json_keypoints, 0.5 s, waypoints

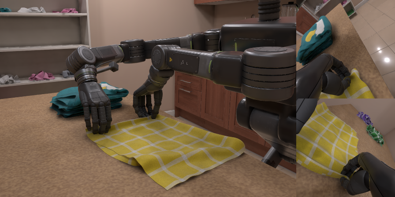R 582 -143 835, 0 7 -100, 3 100 7, 3, tips 16 41 122, 21 58 125, 4 61 125, -13 56 122, -27 57 109. L 401 -154 835, -1 8 -100, -9 99 8, 0, tips 16 -44 122, 21 -57 125, 4 -57 124, -13 -54 122, -28 -56 109. Base. Camera 855 552 1122, -51 -82 -26, -85 53 -1
{"right": {"points": [581.9, -151.5, 955.0, 581.9, -154.5, 834.4, 582.6, -131.4, 836.1], "thumb": [16.4, 41.3, 121.8], "index": [21.4, 57.8, 124.6], "middle": [4.2, 61.2, 125.3], "ring": [-12.6, 55.9, 122.2], "little": [-27.2, 57.5, 108.7]}, "left": {"points": [401.9, -163.6, 954.3, 400.0, -144.0, 835.5, 401.8, -163.8, 833.9], "thumb": [16.0, -43.7, 121.7], "index": [21.5, -57.0, 124.7], "middle": [4.3, -56.6, 124.1], "ring": [-12.7, -53.7, 121.7], "little": [-27.8, -55.8, 109.2]}, "base": [0.0, 0.0, 0.000]}

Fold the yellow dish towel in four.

{"right": {"points": [580.4, -123.5, 996.6, 580.0, -132.0, 876.5, 580.6, -112.0, 876.7], "thumb": [17.0, 51.0, 118.7], "index": [20.9, 51.0, 122.4], "middle": [4.3, 55.0, 123.8], "ring": [-12.5, 54.7, 121.1], "little": [-27.2, 56.5, 108.7]}, "left": {"points": [400.1, -134.5, 994.9, 398.5, -122.8, 875.0, 400.3, -142.8, 874.7], "thumb": [17.0, -51.8, 118.5], "index": [20.6, -48.9, 121.8], "middle": [4.4, -54.0, 123.2], "ring": [-12.7, -52.7, 121.7], "little": [-27.3, -54.1, 109.2]}, "base": [-0.1, 0.0, 0.000]}
